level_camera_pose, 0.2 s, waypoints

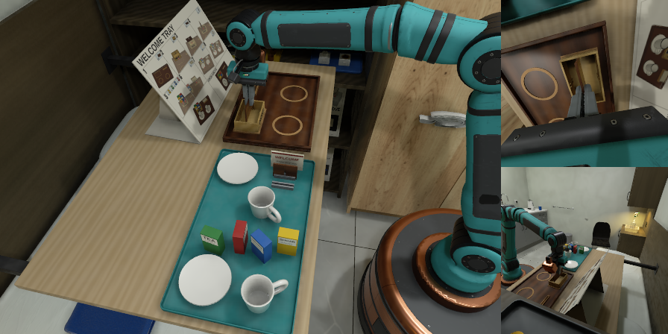R -27 638 847, 0 100 0, -98 0 21, 3. Camera 727, -3 74 67, 100 4 0
R493660462500600500402500521003

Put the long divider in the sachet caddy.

R493660462500600500402500521000
